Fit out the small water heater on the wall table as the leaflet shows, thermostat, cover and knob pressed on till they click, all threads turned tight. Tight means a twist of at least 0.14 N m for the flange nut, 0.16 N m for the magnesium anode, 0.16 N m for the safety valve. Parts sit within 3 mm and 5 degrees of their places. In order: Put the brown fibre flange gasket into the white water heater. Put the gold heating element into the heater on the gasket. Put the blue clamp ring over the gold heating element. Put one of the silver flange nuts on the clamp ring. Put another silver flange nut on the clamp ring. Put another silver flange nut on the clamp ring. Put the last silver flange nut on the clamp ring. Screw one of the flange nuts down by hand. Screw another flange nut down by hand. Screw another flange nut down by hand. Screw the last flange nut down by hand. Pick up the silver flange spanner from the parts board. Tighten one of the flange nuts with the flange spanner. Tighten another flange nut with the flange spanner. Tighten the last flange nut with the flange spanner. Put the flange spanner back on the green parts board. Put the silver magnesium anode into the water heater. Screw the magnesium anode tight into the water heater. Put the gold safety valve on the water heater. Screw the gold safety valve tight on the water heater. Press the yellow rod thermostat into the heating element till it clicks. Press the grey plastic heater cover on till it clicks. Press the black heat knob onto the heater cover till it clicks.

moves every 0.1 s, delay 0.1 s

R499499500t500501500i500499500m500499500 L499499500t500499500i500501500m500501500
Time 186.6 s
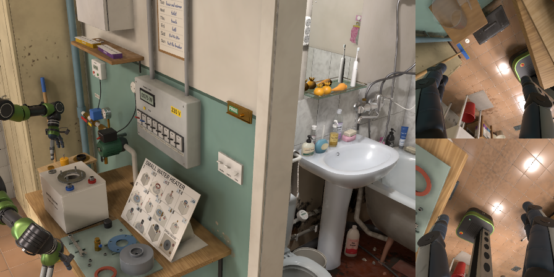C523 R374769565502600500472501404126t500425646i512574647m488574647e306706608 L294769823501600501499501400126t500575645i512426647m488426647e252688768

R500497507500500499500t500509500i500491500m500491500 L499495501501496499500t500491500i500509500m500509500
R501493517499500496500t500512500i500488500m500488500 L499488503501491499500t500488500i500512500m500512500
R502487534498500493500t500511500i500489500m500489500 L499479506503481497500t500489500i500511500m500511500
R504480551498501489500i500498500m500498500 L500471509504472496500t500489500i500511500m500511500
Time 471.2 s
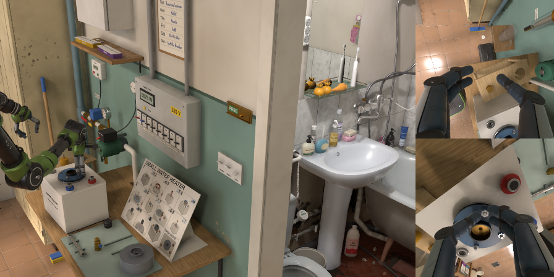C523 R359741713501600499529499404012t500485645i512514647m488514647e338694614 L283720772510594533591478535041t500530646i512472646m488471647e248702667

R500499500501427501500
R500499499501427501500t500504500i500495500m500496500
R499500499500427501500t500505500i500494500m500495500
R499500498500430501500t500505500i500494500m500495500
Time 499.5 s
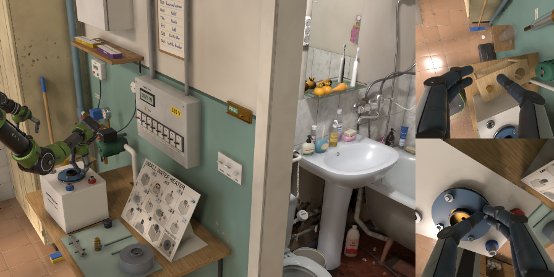C523 R359742714501600500592499460000t500490645i512506645m488509646e346686627 L283720772510594533591478535041t500530646i512472646m488471647e248702667

R500500499501576500500i500499500
R500500498502576500500
R500500498502572500500m500496499
R500500499503552500500t500502499i500502501m500500499
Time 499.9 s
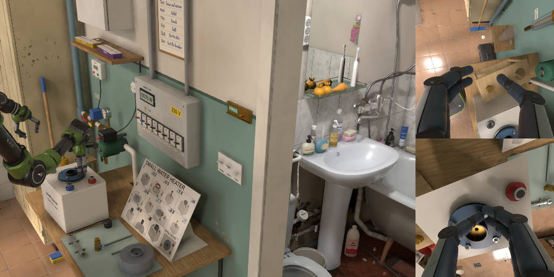C523 R359741714501600498533498405000t500491645i512504645m488506646e340693616 L283720772510594533591478535041t500530646i512472646m488471647e248702667

R499499499502528500500t500497500i500507501m500505500
R499498499502509500500t500494501i500510502m500508501
R499497498501500500500t500494501i500510502
hold
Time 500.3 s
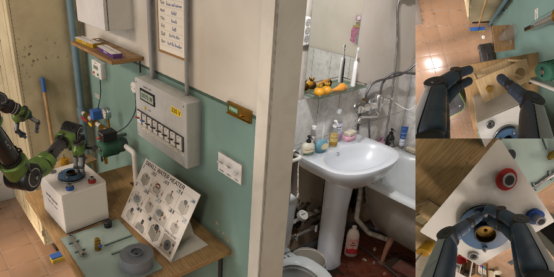C523 R359741714500600500500500400006t500487645i512510646m488511646e337695613 L283720772510594533591478535041t500530646i512472646m488471647e248702667

hold
Ri500501500
R500499499
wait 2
R500499498500477500500
R499499498500455500500
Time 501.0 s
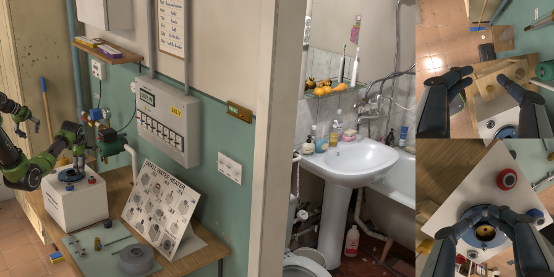C523 R359741714500600500502500400012t500485646i512514647m488514646e337695613 L283720772510594533591478535041t500530646i512472646m488471647e248702667

R500499499500436500500
R500499500501429501500
R500499500501427501500
R499499499501426502500t500505500i500496500m500496500
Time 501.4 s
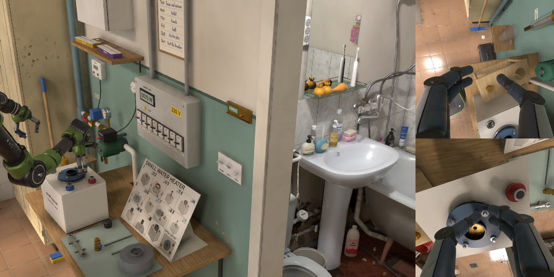C523 R359741714501600499555498417012t500485646i512514647m488514646e341692617 L283720772510594533591478535041t500530646i512472646m488471647e248702667

R499500499500426502500i500495500m500495500
R499500498500430502500t500505500i500495500
R499500498500451501500t500501500i500495500m500495500
R499500498500478501500i500495500m500501500
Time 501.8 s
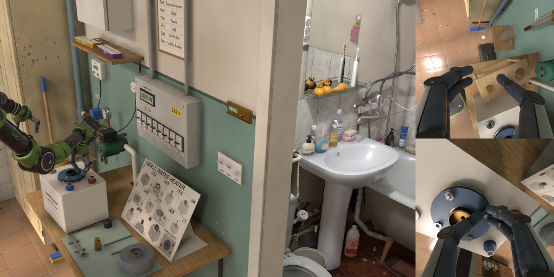C523 R359741714501600500599499483005t500488646i512510647m488510647e346684629 L283720772510594533591478535041t500530646i512472646m488471647e248702667

R500501498500514501500t500502500i500499500m500499500
R500501499500543500500t500507497i500497498m500495498
R501500499500563500500
R500500499500572500500i500497499m500494498
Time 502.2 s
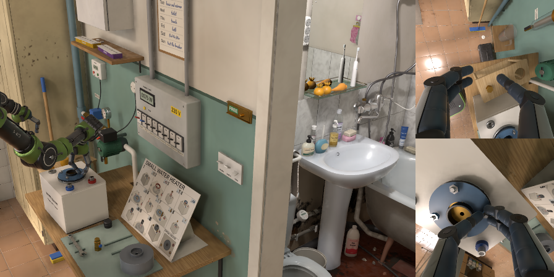C523 R359742714500600500599500486002t500489646i512507646m488510647e347683629 L283720772510594533591478535041t500530646i512472646m488471647e248702667

R501500499500575501500
R501501499501576501500i500499500
R501501498501576500500t500504499
R500501498502572500500i500501500
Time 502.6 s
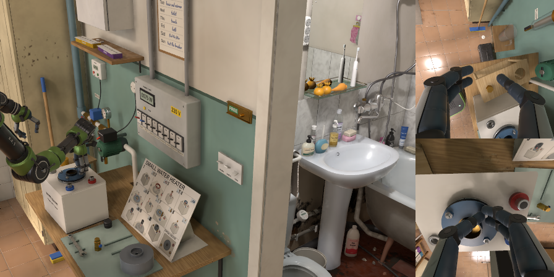C523 R359741714500600499560499420000t500492644i512503645m488507646e342691619 L283720772510594533591478535041t500530646i512472646m488471647e248702667

R500500499502551500500t500501500i500503501m500500499
R499499499t500497500i500508501m500504500
R499498498502509500500t500494501i500510502m500507501
R499497498501497500500t500493501i500510502m500507501
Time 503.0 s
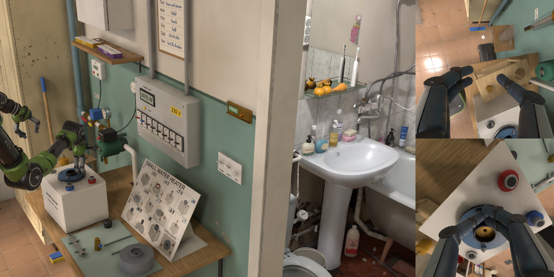C523 R359741714500600499502499400000t500491645i512505645m488508645e337695614 L283720772510594533591478535041t500530646i512472646m488471647e248702667

R499497498500475500500
R499498499500454500500m500502500
R499498499500438500500i500501500
R500499499501430500500
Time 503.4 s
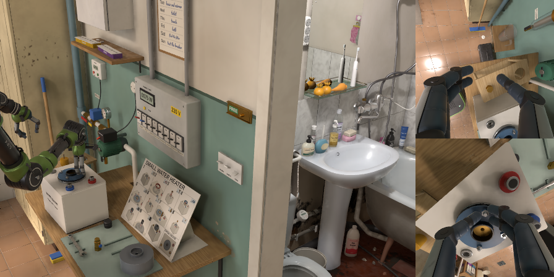C523 R359741714500600499521499402012t500485646i512514647m488514646e338694614 L283720772510594533591478535041t500530646i512472646m488471647e248702667

R500498500501427501500
R500499499501426501500t500505500i500496500m500497500
R499499499501426502500i500495500m500496500
R499500498501430502500t500506500i500495500m500496500
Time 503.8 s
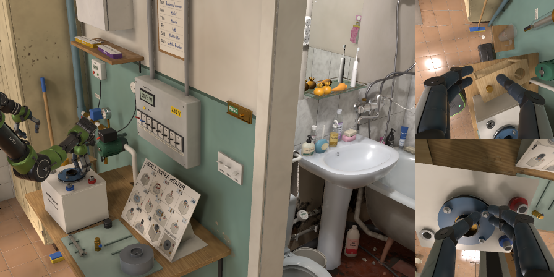C523 R359741714501600499584498446012t500485646i512514647m488514646e344689623 L283720772510594533591478535041t500530646i512472646m488471647e248702667

R499500498500451502500t500506500i500495500m500496500
R499500498500478501500t500500499i500495500m500496500
R500501498500514500500i500495500m500501500
R501501498500543500500t500507497i500497498m500496498
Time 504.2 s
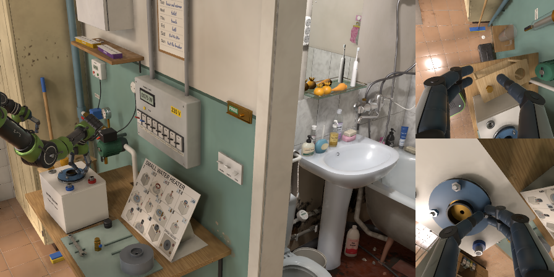C523 R358741714500600500600500503002t500490646i512508647m488510647e347681632 L283720772510594533591478535041t500530646i512472646m488471647e248702667

R501501499500563500500
R500500499500572501500i500500499
R500500499500575501500
R501500499501576501500
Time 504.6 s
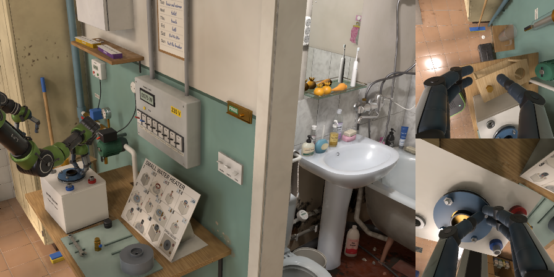C523 R359741714501600499587499451000t500491645i512504645m488509646e344688624 L283720772510594533591478535041t500530646i512472646m488471647e248702667

R501501498501576500500
R501501498502572500500
R500500498502551500500t500501499i500503501m500501500
R499499498t500496500i500507501m500504501
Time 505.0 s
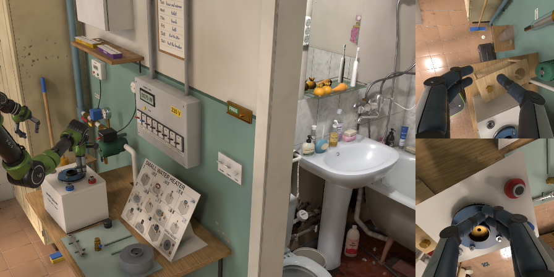C523 R359741714500600498523498403000t500492645i512504645m488508645e339694615 L283720772510594533591478535041t500530646i512472646m488471647e248702668

R499498498501509500500t500493501i500510502m500506501
R499497498501500499500t500493501i500509502
Rt500494501
Rt500498500i500502500
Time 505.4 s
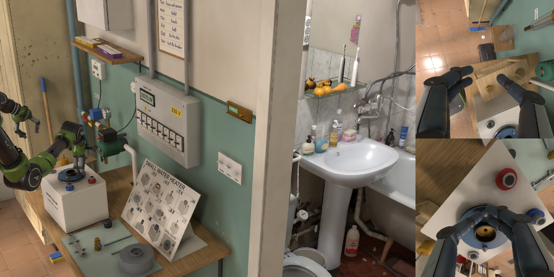C523 R359741714500600500501500400009t500487645i512512646m488512646e337695613 L283720772510594533591478535041t500530646i512472646m488471647e248702667

hold
hold
hold
R500499498500477501500
R500499498500455501500
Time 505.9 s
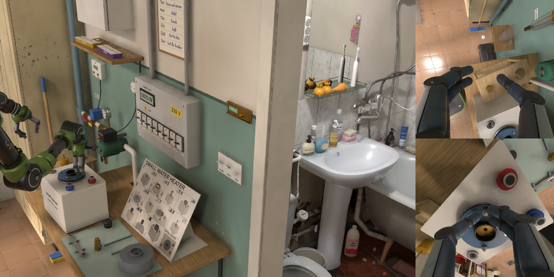C523 R359741714500600500502500400012t500485645i512514646m488514646e337695613 L283720772510594533591478535041t500530646i512472646m488471647e248702667

R500498499500437501500
R500498499501430501500
R500498500501427501500
R500499499502426501500t500504500i500496500m500496500
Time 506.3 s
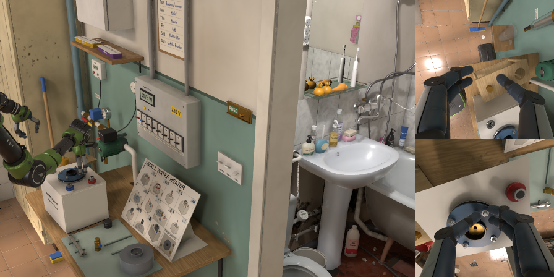C523 R359741714501600499555499417012t500485645i512514646m488514646e341692617 L283720772510594533591478535041t500530646i512472646m488471647e248702667

R499500499501426501500t500505500
R499500498501430502500t500505500i500495500m500496500
R499500498500450502500t500505500i500495500m500495500
R499500498500478502500t500499500i500495500m500495500
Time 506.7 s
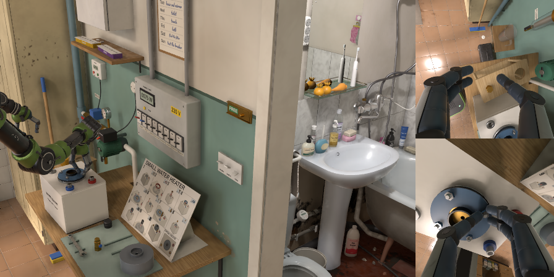C523 R359741714501600501598499483005t500488646i512510646m488510646e346684629 L283720772510594533591478535041t500530646i512472646m488471647e248702667

R500500498499514501500t500499500i500495500m500501500
R500500499499544500500t500505498i500498499m500497499
R500500499500563500500t500508497i500498498m500496498
R500500499500572500500
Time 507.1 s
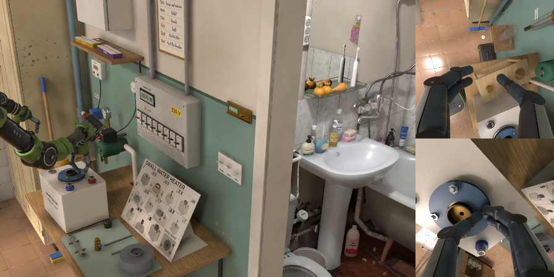C523 R359741714500600500599500486002t500489646i512505646m488510647e347683630 L283720772510594533591478535041t500530646i512472646m488471647e248702667

R500500499501575500500
R501500499501576500500
R501500499501576500500
R501500499502572500500
